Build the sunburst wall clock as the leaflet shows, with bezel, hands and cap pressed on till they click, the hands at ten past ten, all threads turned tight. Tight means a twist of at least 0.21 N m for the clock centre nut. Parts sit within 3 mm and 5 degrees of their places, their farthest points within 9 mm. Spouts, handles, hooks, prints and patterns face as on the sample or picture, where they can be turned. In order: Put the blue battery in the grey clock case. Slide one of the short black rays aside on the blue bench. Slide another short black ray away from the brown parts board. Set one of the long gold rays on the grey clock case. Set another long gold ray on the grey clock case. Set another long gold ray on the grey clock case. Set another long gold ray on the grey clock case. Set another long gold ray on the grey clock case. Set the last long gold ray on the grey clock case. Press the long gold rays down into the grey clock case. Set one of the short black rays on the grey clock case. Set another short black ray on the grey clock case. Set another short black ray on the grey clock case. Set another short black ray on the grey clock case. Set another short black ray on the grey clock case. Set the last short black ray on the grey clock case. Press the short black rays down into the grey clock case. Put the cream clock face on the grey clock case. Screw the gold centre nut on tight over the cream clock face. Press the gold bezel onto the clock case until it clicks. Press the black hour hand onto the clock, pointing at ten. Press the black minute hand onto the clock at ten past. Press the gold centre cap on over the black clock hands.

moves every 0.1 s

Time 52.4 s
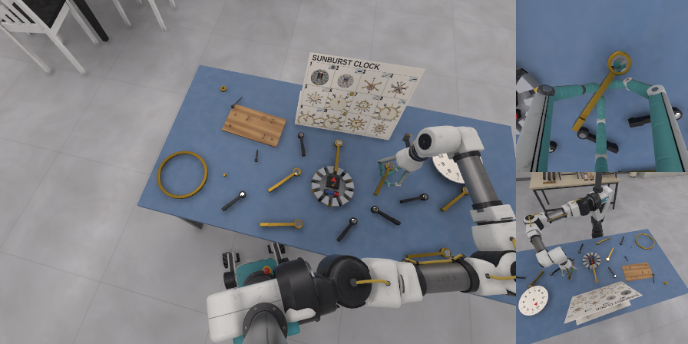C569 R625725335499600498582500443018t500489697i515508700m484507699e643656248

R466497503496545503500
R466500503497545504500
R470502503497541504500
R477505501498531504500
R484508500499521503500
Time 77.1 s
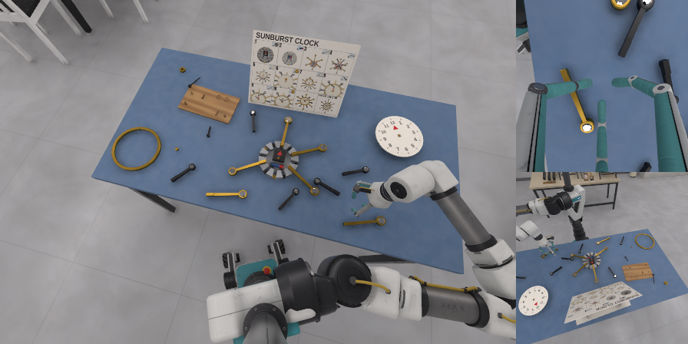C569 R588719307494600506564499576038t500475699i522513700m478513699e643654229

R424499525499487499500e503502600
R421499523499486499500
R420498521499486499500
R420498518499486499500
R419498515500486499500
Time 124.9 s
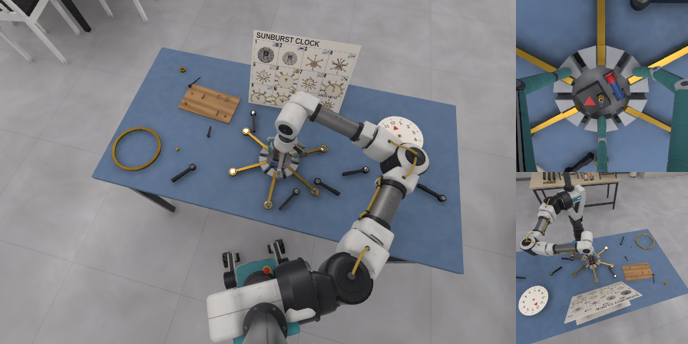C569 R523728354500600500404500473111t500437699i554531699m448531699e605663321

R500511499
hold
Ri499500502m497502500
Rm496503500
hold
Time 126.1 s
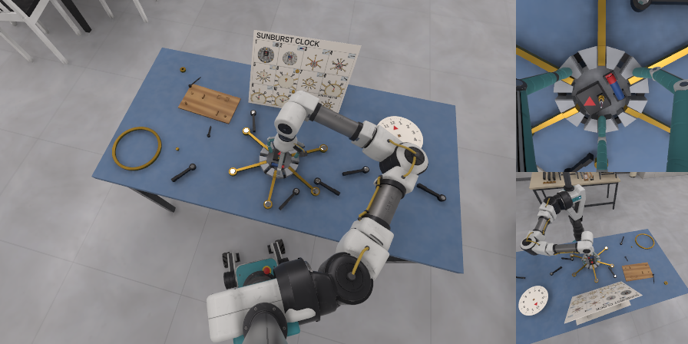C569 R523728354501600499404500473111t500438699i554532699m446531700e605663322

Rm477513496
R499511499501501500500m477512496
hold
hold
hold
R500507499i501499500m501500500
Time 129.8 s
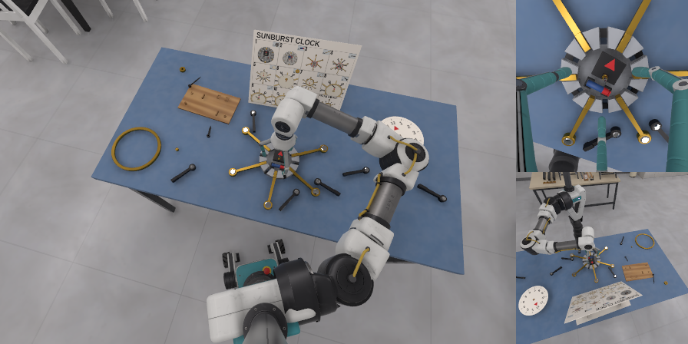C569 R520721352500600500598500479112t500438699i554531700m446531700e603659322

R497499499500456500500
R498499499500467500500
R498499499500477500500
hold
R499499498500494500500
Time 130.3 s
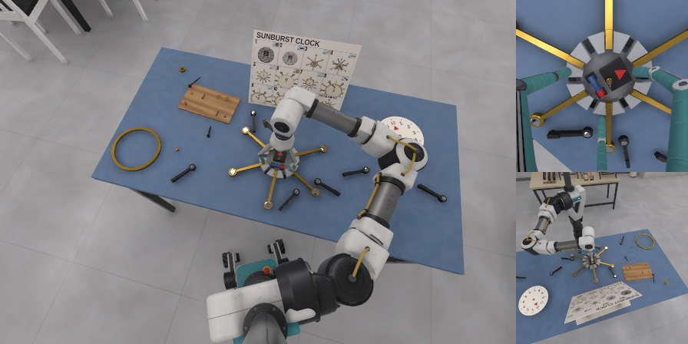C569 R520721352500600500597500525112t500438699i554531700m446531700e602659323

hold
hold
hold
R499505499
R500511499
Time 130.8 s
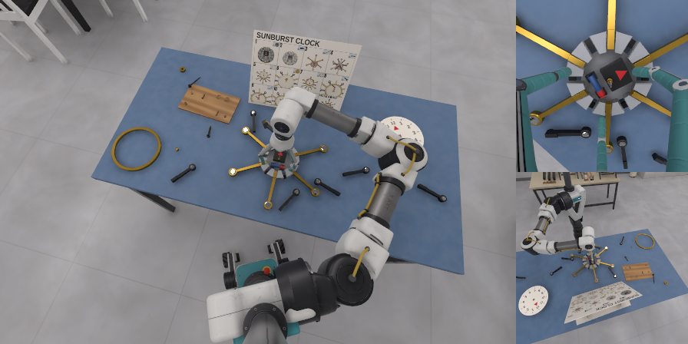C569 R520722352500600500596500527112t500438699i554531700m446531700e602659323

R500515499
R500515499
R499513499e503503498
R499511499
R499510499
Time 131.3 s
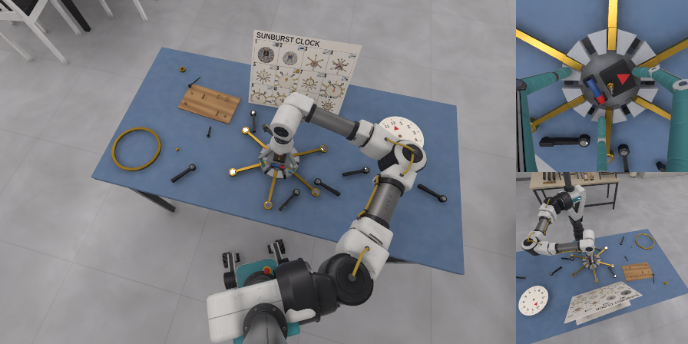C569 R520728352500600500596500527112t500437699i554531700m446531699e603661322

R499509499
R499510499
R500511499m500500501
R500511499
hold
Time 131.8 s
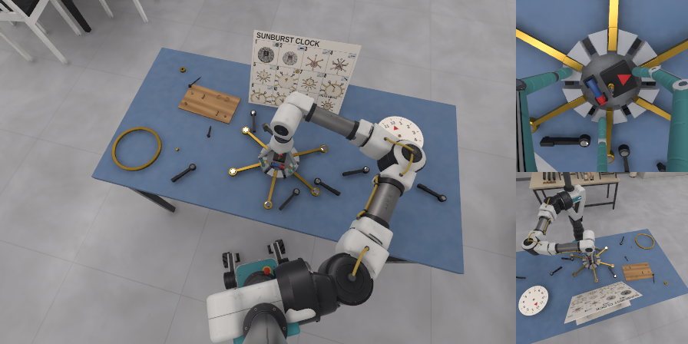C569 R519728353500600499596501527112t500438699i554531700m446532698e603661323

Rm500499502
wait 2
Ri513507500
Ri515509499
Ri519511497
Rt500498501i523513496
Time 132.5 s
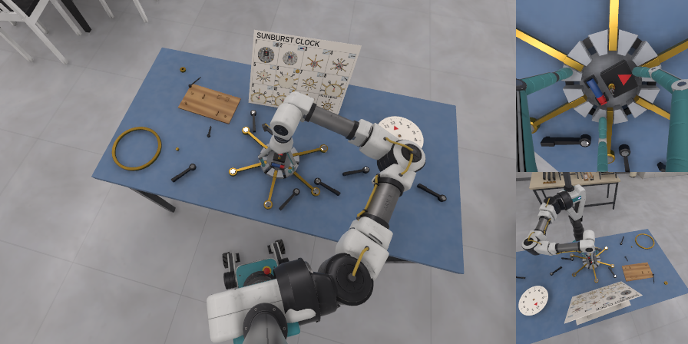C569 R519728353500600499596500527112t500439699i554532701m446533699e603662324

hold
Ri523512495
R501511499501500499500
hold
hold
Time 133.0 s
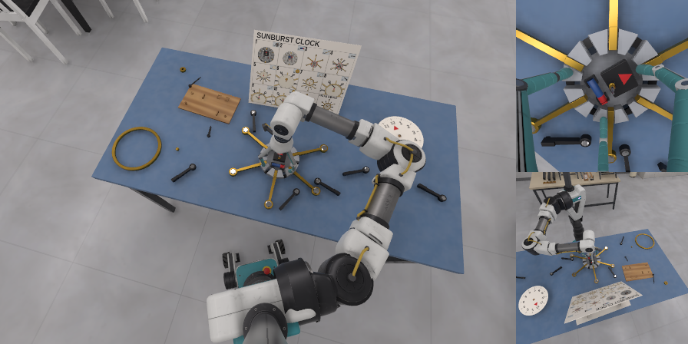C569 R519728353500600499596501526115t500440700i561534700m448534699e603662324

hold
R501507499t500498500i495499500m498497501
R501503499
R501497499i495499500
R500490498i496498500
R499482498
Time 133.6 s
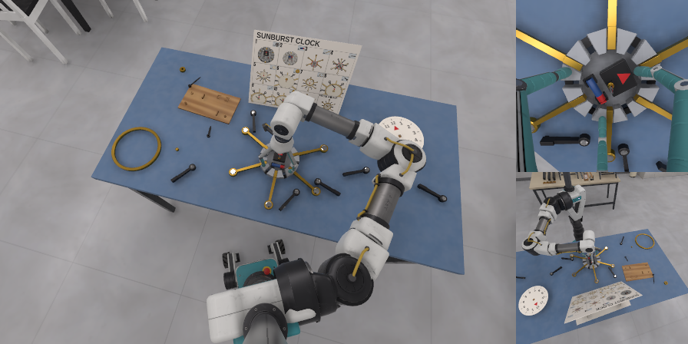C569 R520727352500600499596500527113t500438700i556533699m446531700e603661322

R499476498
R499481498i499499500
hold
R499496499
hold
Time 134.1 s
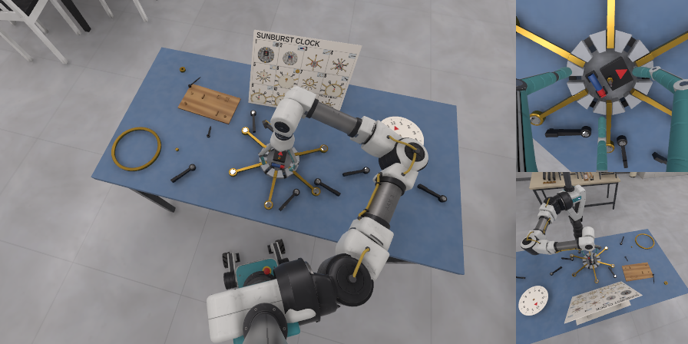C569 R520721352500600500596500527112t500438700i554531699m446531700e602659323

hold
hold
R500499502t500494500i505503500m495503500
R501500506t500488500i510506500m490506500
R502501509t500484500i514508500m486508500
R502502510t500484500i515508500m485508500
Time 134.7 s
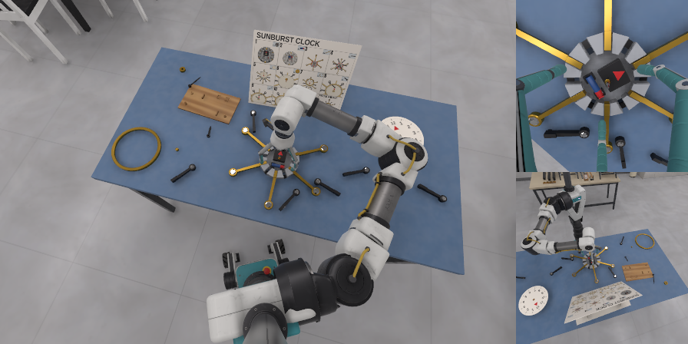C569 R520721353500600500596500527135t500426700i564537700m436537700e602659323

Rt500484500i515508500m485508500
Rt500483500i515508500m485508500
Ri510506500
R500499499
Rm500501500
hold
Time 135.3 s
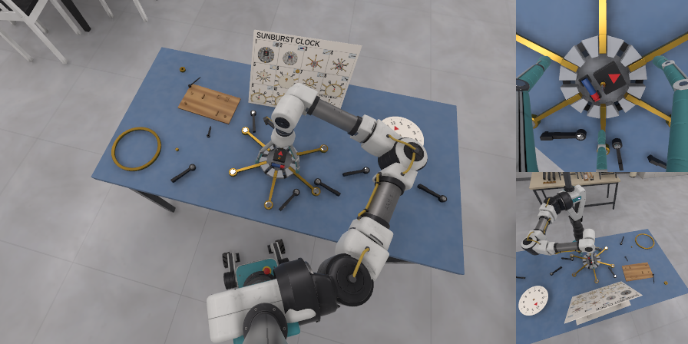C569 R521722355500600500596500527175t500403700i584548700m416548700e602659323

R499501499
R499505500500499500500
R500508500
R500510500
R500510499
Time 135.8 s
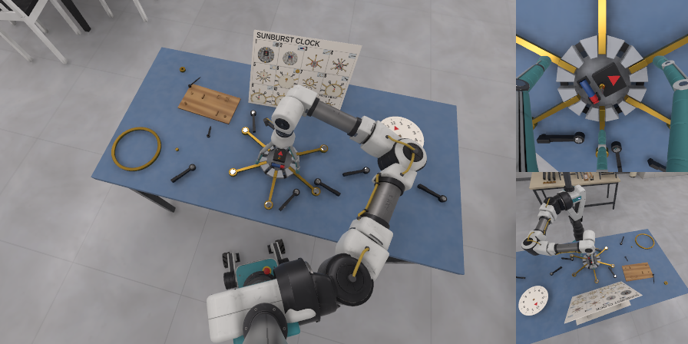C569 R521725356500600500596500527175t500403700i584548700m417548700e602660323

R499511499
R499512499
R499512499
R499512499
R499512498
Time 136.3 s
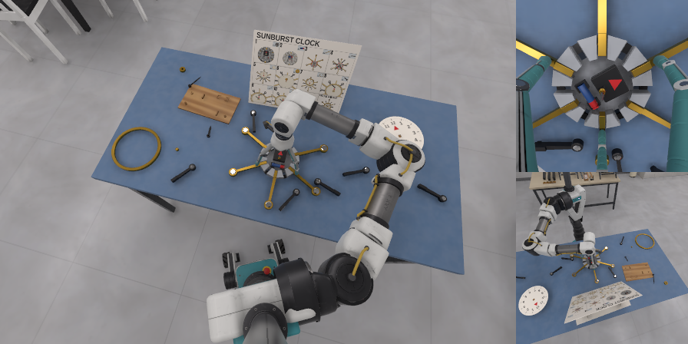C569 R521729356500600501596500527175t500403700i585549699m417549700e602662323

R500514498
R500517499i498499501m500499500
R501518499i498498501
hold
R501518499i498497501m501498501
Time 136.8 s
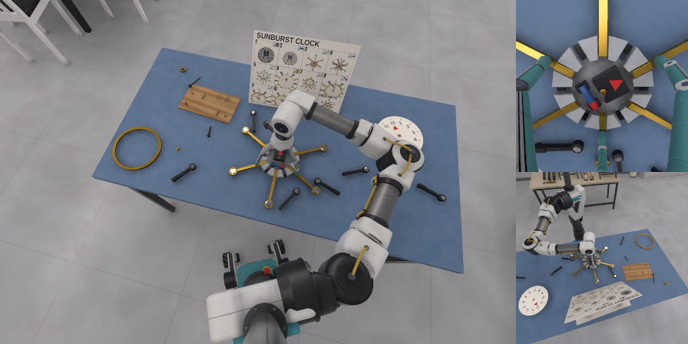C569 R521730358500600501596500528175t500403700i585550699m416550699e603663324

Rt500501500i497496502m501497501
R501518499
hold
Ri496495502m501496501
R501521499497500501500
R501523500495500501500
R501524500i496494503m502496502
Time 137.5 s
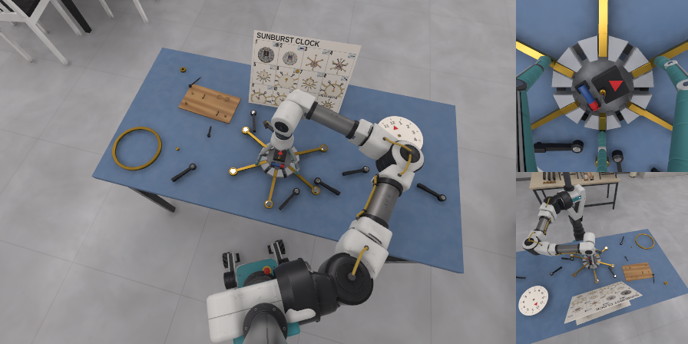C569 R521730358500600500596500528175t500403699i585550698m415549698e602663325

R501523499
Ri493493505m503495503
Ri491492505m504495503
Rt500502501i490491505m505495503
Ri489491505
Ri488490506
Ri487490506m506495503
R501519498t500507501i488493503m508495502
R501513498499501500500t500513501i485491502m512493501
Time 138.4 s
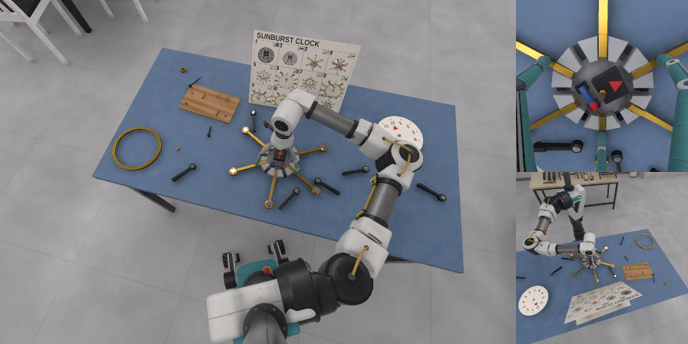C569 R521730359500600499596500528175t500403699i588551697m415549698e602663325

R501510498500501500500t500507503i488493505m509495504
R501508497501501499500t500524506i468482509m529483508
R501509497t500541507i447470509m551471508
R500512498t500553505i433462504m566462504
R501516499t500547503i440465501m562464502
